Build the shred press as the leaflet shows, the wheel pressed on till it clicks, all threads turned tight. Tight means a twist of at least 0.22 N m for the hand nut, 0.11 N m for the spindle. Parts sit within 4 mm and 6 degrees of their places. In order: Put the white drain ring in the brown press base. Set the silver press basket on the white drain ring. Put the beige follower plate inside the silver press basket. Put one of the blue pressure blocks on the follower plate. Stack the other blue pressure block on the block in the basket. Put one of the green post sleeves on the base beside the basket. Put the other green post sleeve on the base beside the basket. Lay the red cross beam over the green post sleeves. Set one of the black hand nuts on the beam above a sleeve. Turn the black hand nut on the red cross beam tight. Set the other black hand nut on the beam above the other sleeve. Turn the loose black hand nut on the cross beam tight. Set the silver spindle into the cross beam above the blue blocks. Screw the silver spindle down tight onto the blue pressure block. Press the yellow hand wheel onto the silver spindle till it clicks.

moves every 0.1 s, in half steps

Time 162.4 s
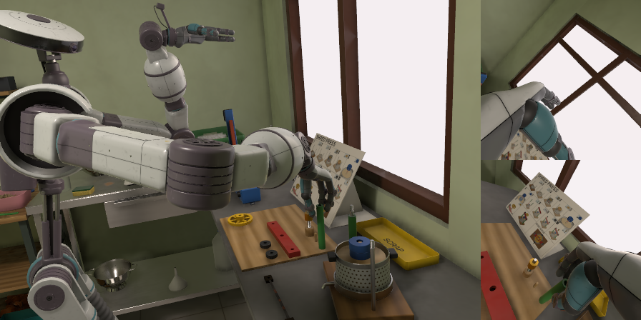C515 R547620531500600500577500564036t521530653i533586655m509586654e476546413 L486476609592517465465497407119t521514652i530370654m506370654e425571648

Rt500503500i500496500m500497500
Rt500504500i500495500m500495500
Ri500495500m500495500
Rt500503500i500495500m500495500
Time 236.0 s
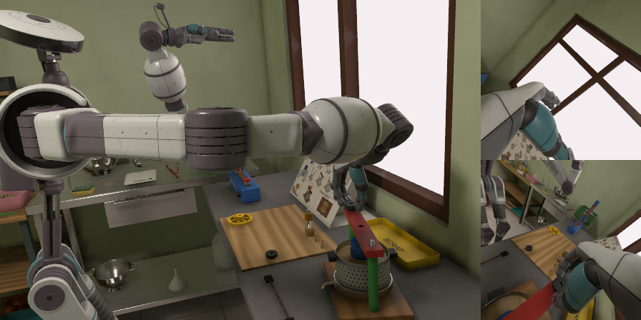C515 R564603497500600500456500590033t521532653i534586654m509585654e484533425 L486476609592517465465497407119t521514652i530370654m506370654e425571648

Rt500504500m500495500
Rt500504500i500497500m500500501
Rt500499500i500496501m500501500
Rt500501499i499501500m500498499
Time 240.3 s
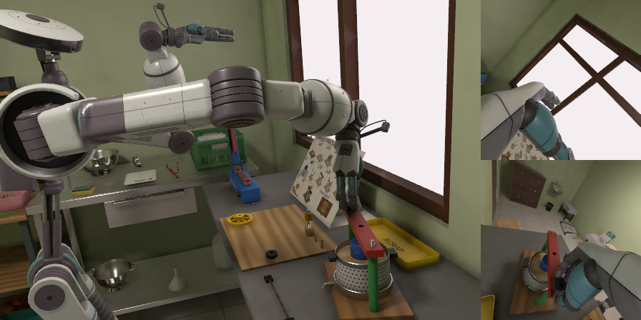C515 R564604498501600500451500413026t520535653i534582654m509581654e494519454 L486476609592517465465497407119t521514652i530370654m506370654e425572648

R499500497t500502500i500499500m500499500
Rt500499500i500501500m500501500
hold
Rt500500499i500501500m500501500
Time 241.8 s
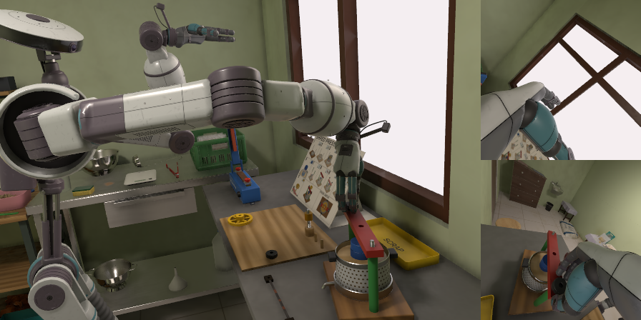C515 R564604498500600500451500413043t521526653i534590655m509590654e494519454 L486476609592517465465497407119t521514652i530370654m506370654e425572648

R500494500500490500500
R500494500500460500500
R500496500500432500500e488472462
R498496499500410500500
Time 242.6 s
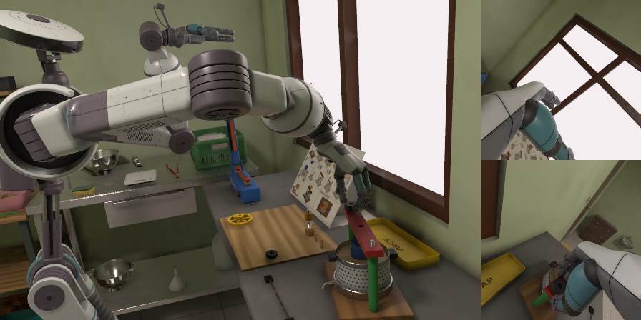C515 R564603498500600499551500414043t521526653i534590655m509590654e487510434 L486476609592516464464497407119t521514652i530370654m506370654e425572648

R498498499502396501500e449496400
R499502497503394499500e444524392
R499500497503396499500
R499500496503404499500
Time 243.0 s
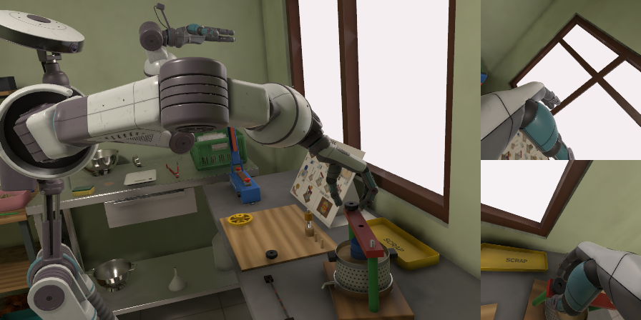C515 R564603498499600498594500466043t521526653i534590655m509590654e476513413 L486476609592517464464497407119t521514652i530370654m506370654e425572648

R503496497503410497500
R503498497504422499500e465512454
R503500499504434501500
R502498501504440501500
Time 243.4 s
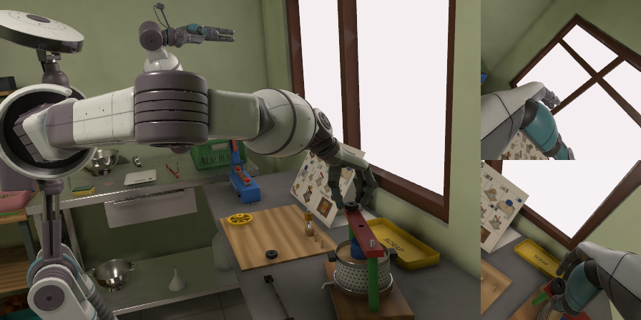C515 R564603497500600499596501528043t521526653i534590655m509590654e469516403 L486476609592516465464497407119t521514652i530370654m506370654e425571648

R501502498502442501500
R503500497503444499500
R505500497502446501500
R505502497502448501500e506532502
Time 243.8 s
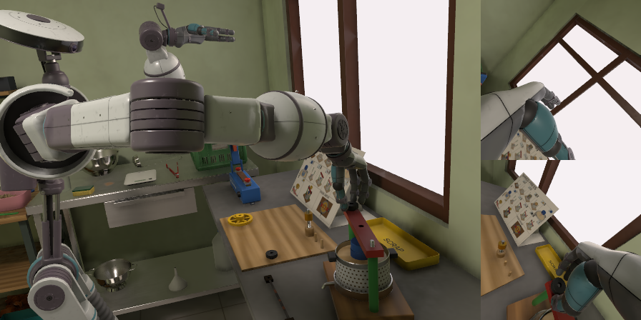C515 R564603497500600499571501570043t521526653i534590655m509590654e468519401 L486476609592517465465497407119t521514652i530370654m506370654e425571648

R504502501502446501500e509550505
R503504499501442503500e514558513
R503502499501438503500
R501504498499436502500
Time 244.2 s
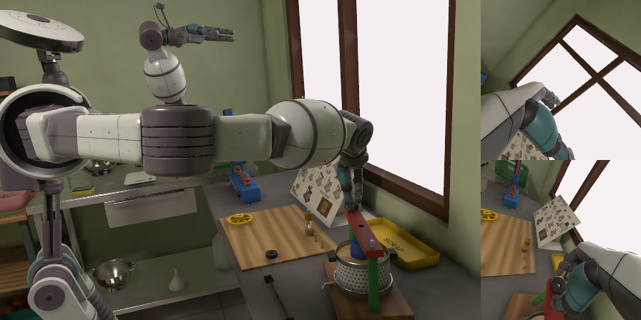C515 R564603497500600500541500591043t521526653i534590655m509590654e471529404 L486476609592516465465497407119t521514652i530370654m506370654e425571648

R500504500500426500500
R501502503499418502500
R501504503499418502500e553516579
R501504503497422501500
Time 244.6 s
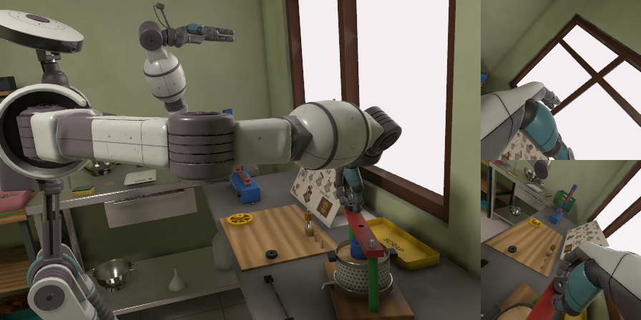C515 R564603497501600501486499599043t521526653i534590655m509590654e479534416 L486476609592517465465497406119t521514652i530370654m506370654e425571648

R502502501497446501500
hold
R501500498497496501500
hold
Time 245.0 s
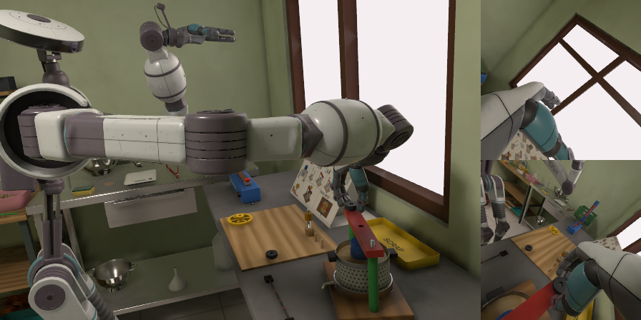C515 R565604497500600501455499590043t521526653i534590655m509590654e484535424 L486476609592517465465497407119t521514652i530370654m506370654e425571648

Ri500498500m500499500
Rt500504500i500495500m500496500
R501500503t500505500i500494500m500495500
R499498502i500494500m500495500
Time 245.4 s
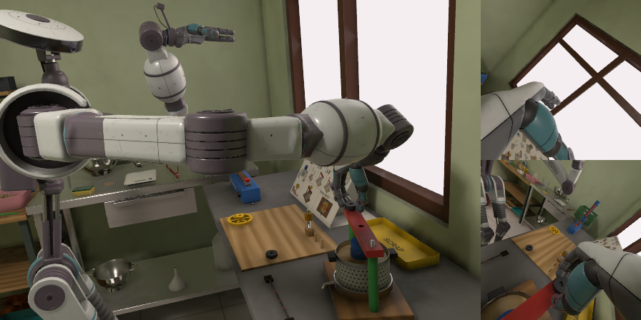C515 R565604497500600500455500590036t522529653i534585655m509586654e484535424 L486476609592517465465497407119t521514652i530370654m506370654e425572648

Rt500504500i500493500m500495500
Rt500503500i500499499m500495500
Rt500504500m500495500
Rt500504500m501500500
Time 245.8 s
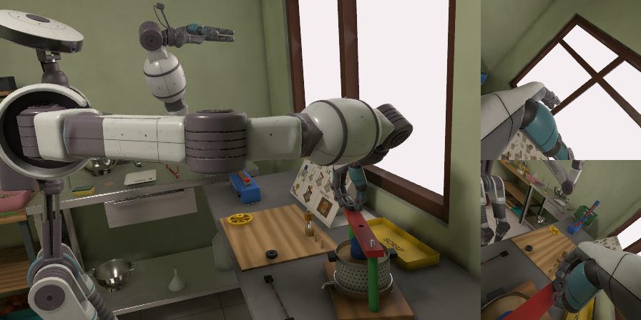C515 R564604498500600500455500590029t522533653i534583655m509582655e484535424 L486476609592516465465497407119t521514652i530370654m506370654e425571648

Rt500501500i499498500m500498499
Rt500506498i499494499m500495498
Rt501512497i499491499m499491497
Rt501515496i499491498m500490497
Rt501515496i499491498
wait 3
R501502498m499491496
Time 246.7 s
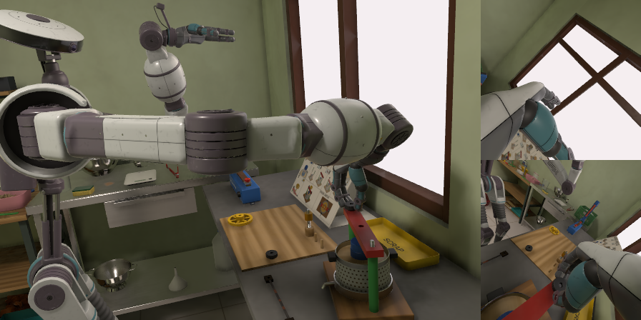C515 R564604498500600500456500590026t522535653i534581655m509581655e484535424 L486476609592517465465497407119t521514652i530370654m506370654e425571648

R501500498500522500500
R501498498500552500500e469488443
R501498496500574500500
R499498496503584499500
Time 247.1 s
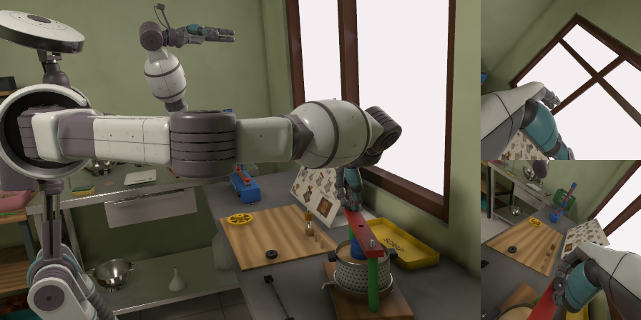C515 R564604498499600499495501600026t522535653i534581655m508580654e479533415 L486476609592517464464497407119t521514652i530370654m506370654e425572648

R499498496503584499500e448480429
R501498498503574499500
R501496498503566499500
R501498498501562498500
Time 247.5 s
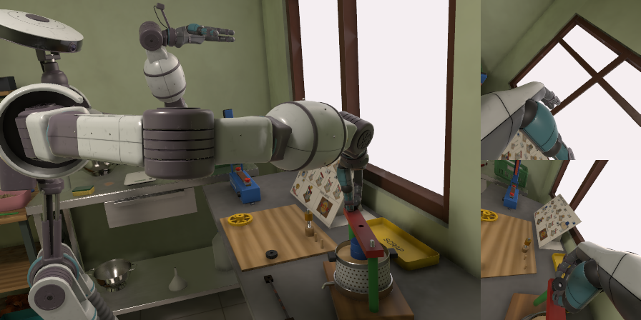C515 R564604498499600500547501588026t522535653i535582655m508581654e470529404 L486476609592517465464497407119t521514652i530370654m506370654e425572648

R501496498501560498500e477476473
R501496498501558498500
R500498500501558498500
R500498500501558498500
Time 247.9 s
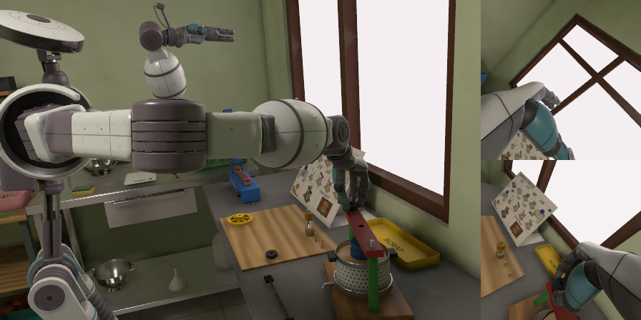C515 R564604498499600500580501560026t522535653i535582655m508580654e467525400 L486476609592516465465497407119t521514652i530370654m506370654e425571648

R500498500501560498500
R500498500500562500500m500493497
R500496500500564500500
R500496500500572500500
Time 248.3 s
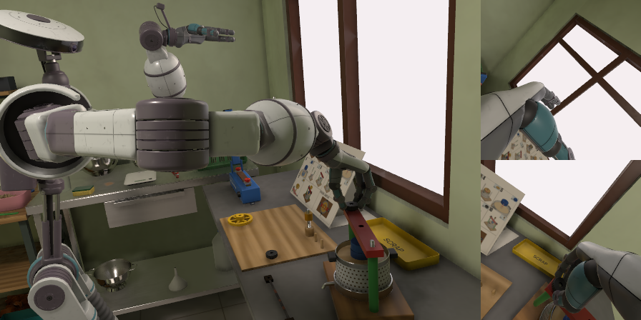C515 R564604498499600501598501517026t522535653i535582655m509580654e469525402 L486476609592517465465497407119t521514652i530370654m506370654e425571648

R500498500500584500500
R502498501498588499500e544492557
R502498501498584499500
R502496501498578499500
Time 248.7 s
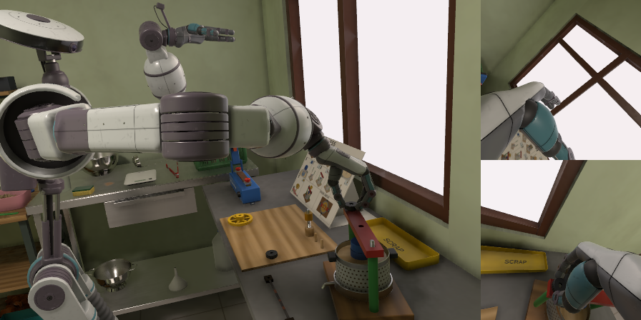C515 R564604498500600501590500456026t522534653i534581655m509580654e476525412 L486476609592517465465497406119t521514652i530370654m506370654e425571648

R500498500499574502500e543494567
R500498500499572502500
R500498500497572501500
R500498500497574501500e537506572
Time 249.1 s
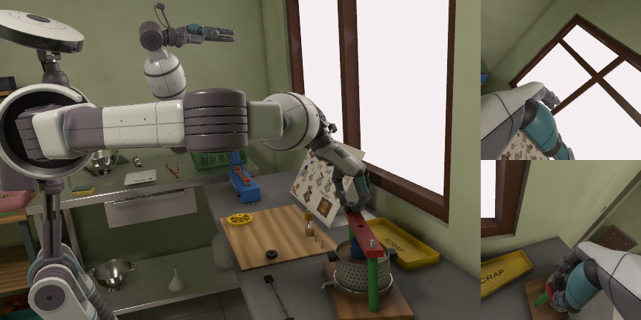C515 R564604498501600501554500416026t520534653i534580655m509580654e485526425 L486476609592517465465497406119t521514652i530370654m506370654e425571648

R500498500499574502500
R500498500499574502500
R500498500499574502500t505516496m500493498e526502566
R500500500499572502500e524478567
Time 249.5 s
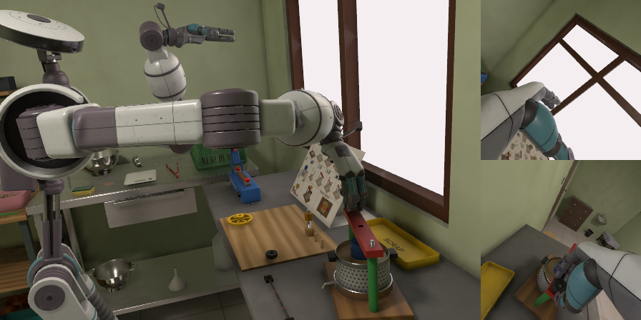C515 R564604498501600500503500400025t517534652i534580654m509580654e491527439 L486476609592517465465497407119t521514652i530370654m506370654e425571648

R500500500499572502500e521464568
R500500500501570503500t509516496e517464563
R503502499501562503500e513468555
R503502499501548503500t512516497e509478541
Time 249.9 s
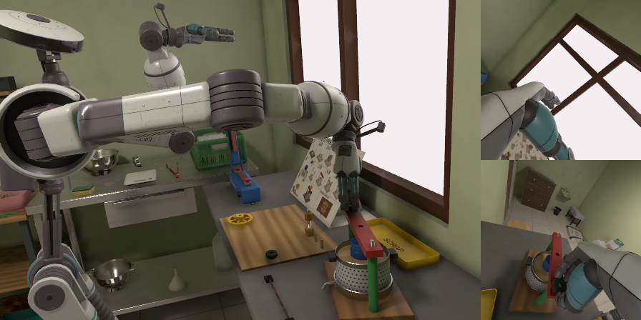C515 R564604498500600500457500410025t514535652i535579654m509581654e494520452 L486476609592517465465497407119t521514652i530370654m506370654e425571648

R503502499500526500500
Rt514516496
hold
R503502499502502501500t516516496i498493498m499491497
Rt510510499i498496499m499495499
Rt501502500i500499500m500499500
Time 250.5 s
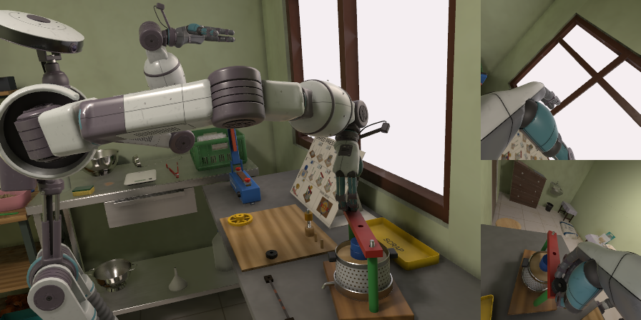C515 R564604498500600499451500413025t515534652i535580654m509581655e495519454 L486476609592517465465497407119t521514652i530370654m506370654e425572648

Rt500499500i500501500m501500500
Rm501501500
Rt501499500i500501500
Ri500501500m500501500
Rt501496500i500504500m500504499
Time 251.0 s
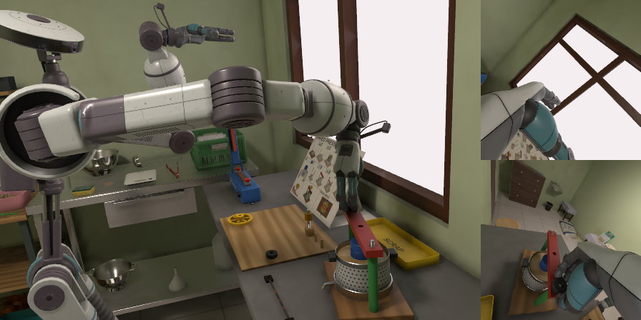C515 R564604498500600500450500413030t514532652i535581655m510583655e495519454 L486476609592517465465497407119t521514652i530370654m506370654e425572648

Rt504492500i499510500m499508499
Rt506492500m499509499
Rt505496501m500505500
Rt503499501m500501500
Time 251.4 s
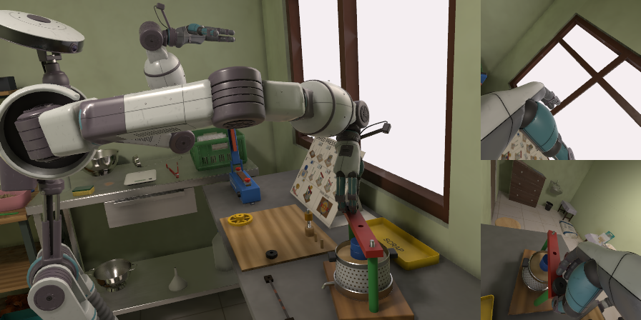C515 R565604498500600500450500413047t519524653i534591655m509592654e495519454 L486476609592517465465497407119t521514652i530370654m506370654e425572648

Rt502500501
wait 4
R498498499
hold
hold
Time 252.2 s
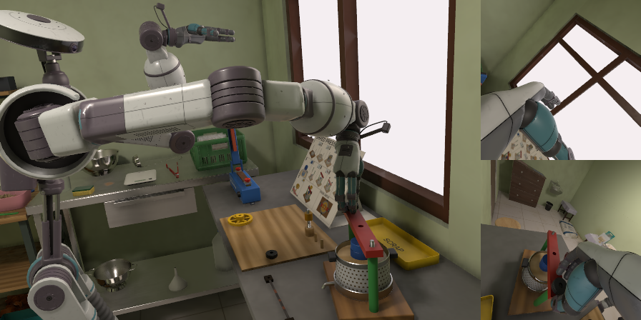C515 R564604498500600500450500413047t521524654i534591655m509592654e495519454 L486476609592517465465497407119t521514652i530370654m506370654e425571648

hold
R500500500500472500500t500502500i500499500
R500500500500446500500t501503499e490476473
R500498500500436500500t501507499i499497500m500498500
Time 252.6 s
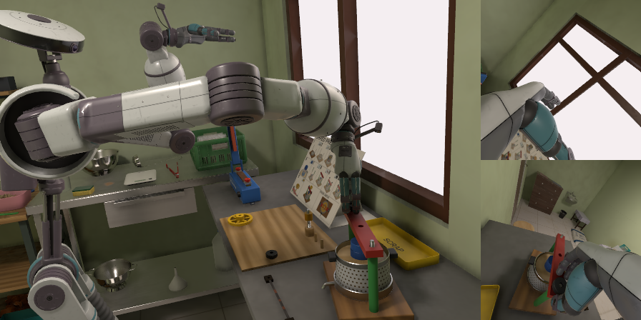C515 R564604498500600500474500403044t521527653i534591655m509592654e494517451 L487476609592517464464497407119t521514652i530370654m506370654e425572648

R497496501498440499500t500501500i499500500m500501500
R498500499498462499500t500504500i500498500m500498500
R500500500501486498500t500497500i501500500m500499500
hold
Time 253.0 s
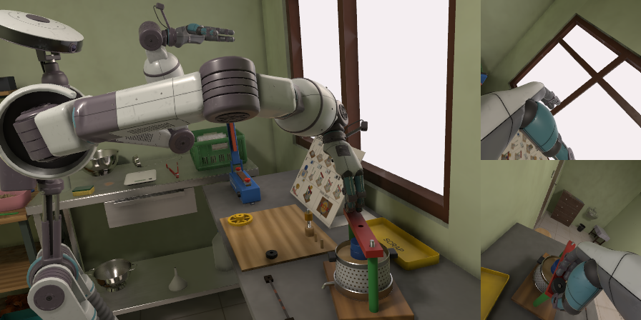C515 R564604498500600500497500400040t522529653i534589655m509590654e492514446 L486476609592516465465497407119t521514652i530370654m506370654e425572648

Rt500497500i500501500
Rt500501500i500498500m500499500
Rt500504500i500495500m500496500
R500496500
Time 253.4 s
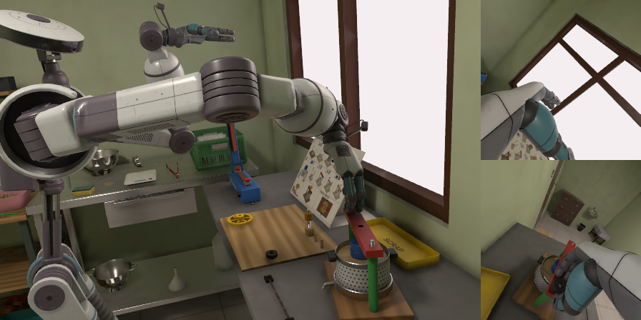C515 R564604498500600500497500400037t522529653i534586655m509588654e492514446 L486476609592517465465497407119t521514652i530370654m506370654e425571648

R500498500t500504500i500495500m500496500
Rt500503500i500495500m500496500
Rt500503500i500495500m500496500
Rt500503500i499500500m500496500
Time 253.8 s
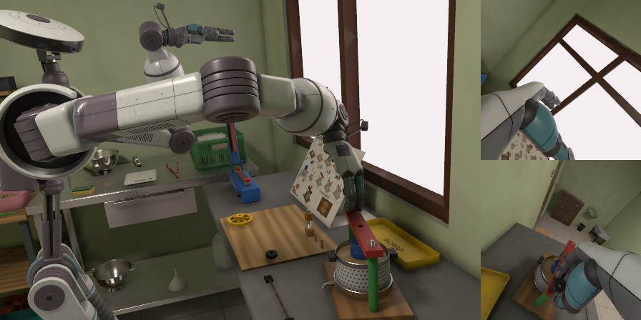C515 R564604498500600500497500400030t522532653i534582655m509583654e492514446 L486476609592517465465497407119t521514652i530370654m506370654e425572648

Rt500498500m500496500
R500502500500504500500m500496500
R500502500500528500500t500503500i500497500m500499500
R500502500500552500500t501512498i500493499m500497499e511514535
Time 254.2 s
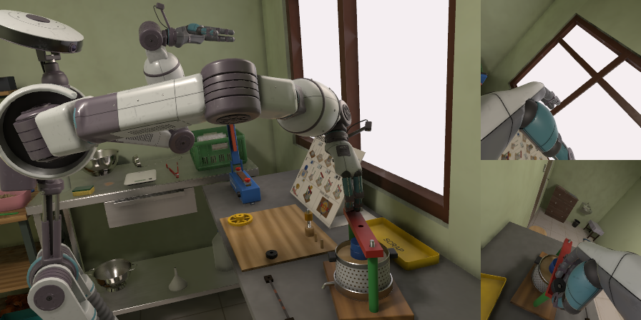C515 R564604498500600500483500401029t521531653i533582655m509580654e492515447 L486476609592517465465497407119t521514652i530370654m506370654e425571648

R502502501501562503500t501517497i500492498m500495498
R504500501499560502500t503518496i499492498
R503500499500540500500t506518495i498491497m500492496
Rt509519495m499490496
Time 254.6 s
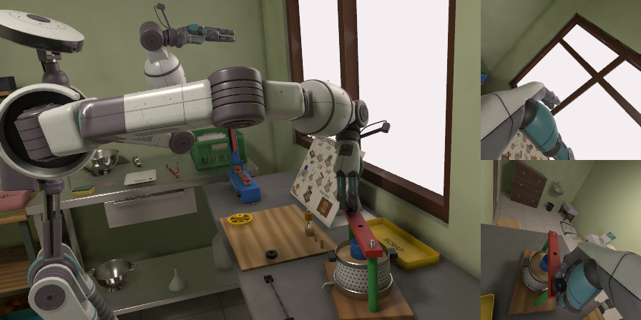C515 R564604498500600500451500413026t515534652i534579654m510582654e494519454 L487476609592517465465497407119t521514652i530370654m506370654e425572648

R499500497t511518496
hold
Rt509514497i499494498m499492497
Rt503505499i500498499m500498499
Rt499500500i500501500m500501500
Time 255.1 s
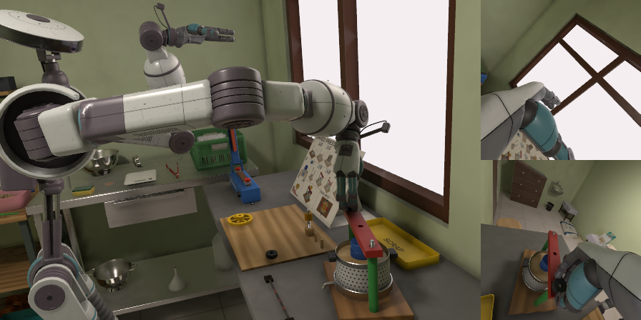C515 R564604498500600500451500413027t515533652i534579654m509582654e494519454 L486476609592517465465497407119t521514652i530370654m506370654e425572648

Rt500499500
Ri499501500m500501500
Rt501500500i500501500m500501500
Rt501498500i500503500m500503500
Rt504494500i500509500m500507500
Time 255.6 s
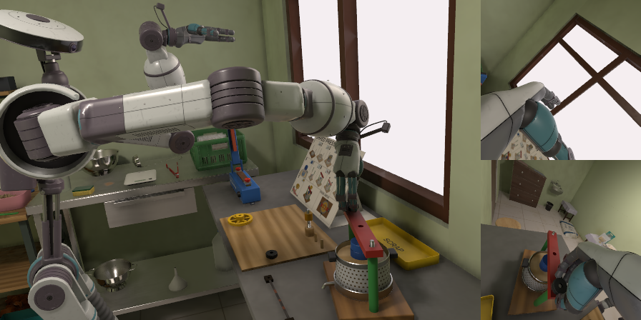C515 R564604498500600500451500413031t514531653i534582654m509584654e494519454 L486476609592517465465497407119t521514652i530370654m506370654e425572648

Rt506491500i500510500m500507500
Rt505495500i500507500
hold
Rt502501500
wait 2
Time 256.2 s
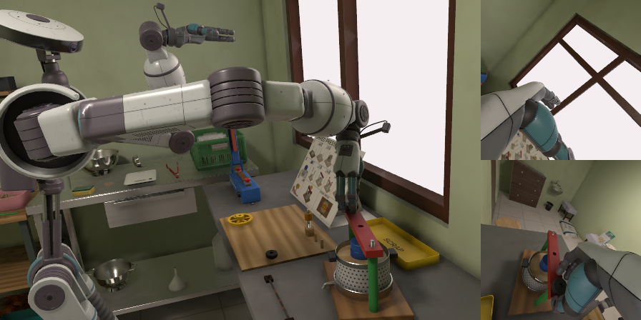C515 R564604498500600500450500413046t521525653i534591654m509591654e494519454 L486476609592517465465497407119t521514652i530370654m506370654e425572648

R500500500500466500500i500499500m500499500e496482486
R499500502500430500500t501502500
R497498501498416499500t501508499i499497500m500496499
R496498499498422499500t500499500i500501500m500501500e481472449
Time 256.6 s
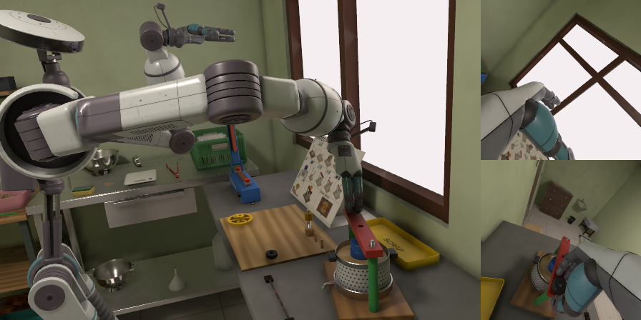C515 R564604498500600500489500401042t522527652i534590654m509589654e493515448 L486476609592516464464497407119t521514652i530370654m506370654e425571648

R498498499500452500500t500505500i500497500m500497500
R500500500501482498500t500497501i500500501m500501501
hold
Ri500501500
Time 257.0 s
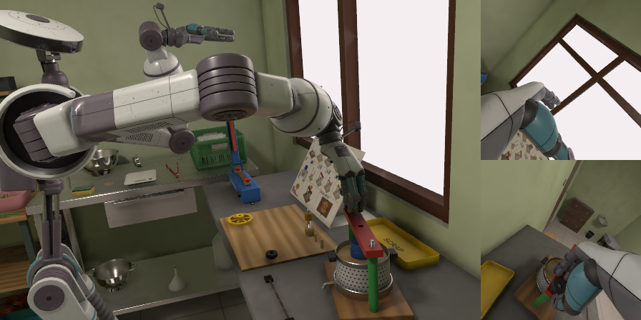C515 R564604498500600500511500401041t522527653i534589655m509589655e491513443 L486476609592517465465497407119t521514652i530370654m506370654e425572648

hold
hold
R498498499
hold
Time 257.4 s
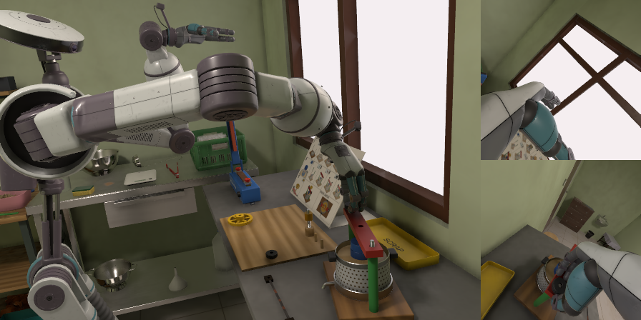C515 R564604498500600500511500401042t522526653i534589654m509589655e491513443 L486476609592516465465497407119t521514652i530370654m506370654e425571648

R500500500
hold
hold
hold
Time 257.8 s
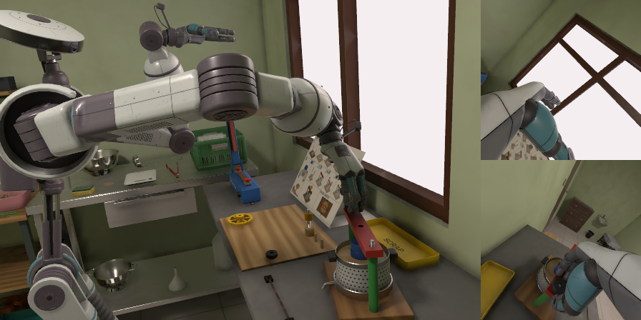C515 R564604498500600500511500401042t522526653i534589654m509589655e491513443 L486476609592517465465497407119t521514652i530370654m506370654e425572648

R498498499t500504500i500497500m500496500
Rt500505500i500496500m500495500
Ri500496500m500495500
Rt500504500i500496500m500495500
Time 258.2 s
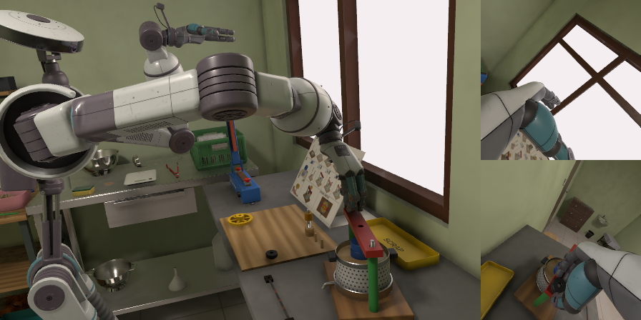C515 R564604498500600500511500401034t522531653i534586654m509585655e491513443 L486476609592517465465497407119t521514652i530370654m506370654e425571648

Rt500504500i500496500m500495500
Ri500496500m500495500
Rt500499500i500500501m500498500
R500502500500504500500t501511497i499495498m500494497
R500502500500520500500t502525493i498489497m499489495
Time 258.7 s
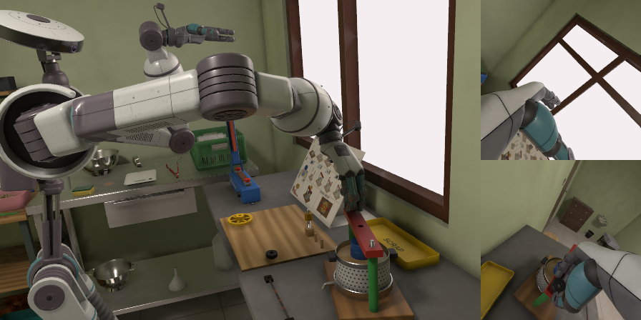C515 R564604498500600500511500401030t522532653i534583655m509581655e491513443 L486476609592517465465497407119t521514652i530370654m506370654e425571648

R502502501502540501500t502527492i498488496m499488495
R502500501501556503500t502523493m500491497e514516539
R501500498499564502500t506526492i498487497m500488496
R501500498500562500500t509529490i498486496m499486495
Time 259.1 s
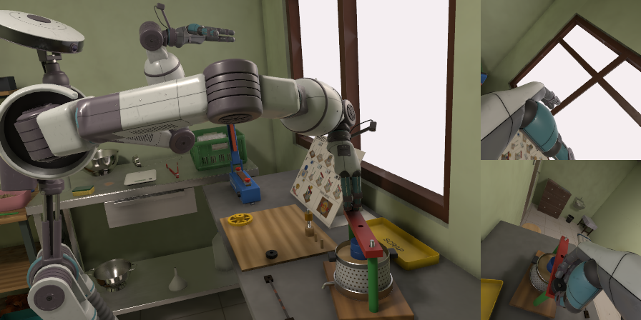C515 R564604498500600500479500402024t516535652i533581654m509579654e493516450 L486476609592517465465497407119t521514652i530370654m506370654e425572648

R501500498500552500500t512532489i498486496m499484494
R498500499499530502500t515532489m499483493
Rt517532489
R500500500500504500500t518532489
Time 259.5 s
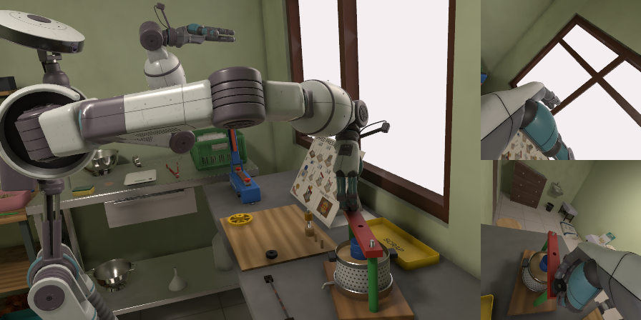C515 R564604498500600500451500413022t512536652i534578654m510580654e495519454 L486476609592517465465497407119t521514652i530370654m506370654e426571648

hold
Rt514525493i498490497m498487495
Rt505508498i499497499m499495498
Rt500499500i500501500m501500500
Rm501500500
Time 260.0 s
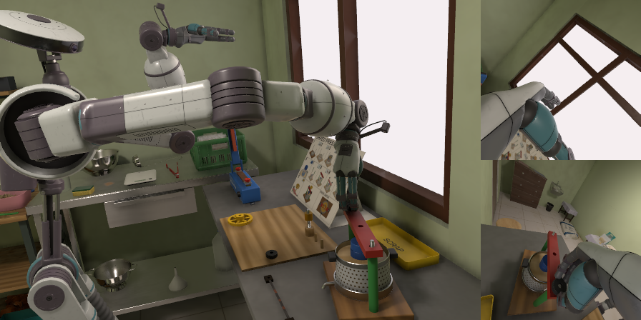C515 R564604498500600500451500413025t511535652i534579654m510581655e495519454 L486476609592517465465497407119t521514652i530370654m506370654e425571648

Rt501500500i500501500m500501500
Rt501500500i500501500
Rt501498500i500503500m500503500
Rt504493500i500508500m500507499
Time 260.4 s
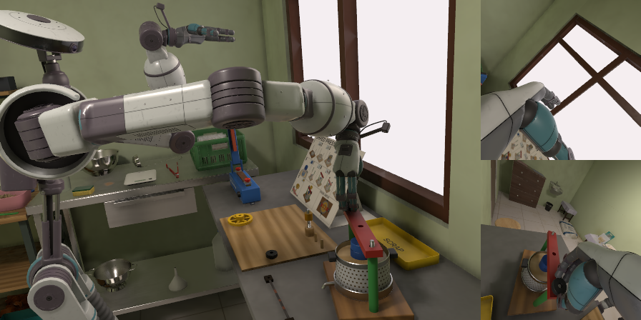C515 R564604498500600500450500413030t511532652i534582654m510583655e495519454 L486476609592517465465497407119t521514652i530370654m506370654e425571648

Rt508489501i499511500m499510499
Rt508492501i499508500m499507500
Rt505497501
Rt503500501
hold
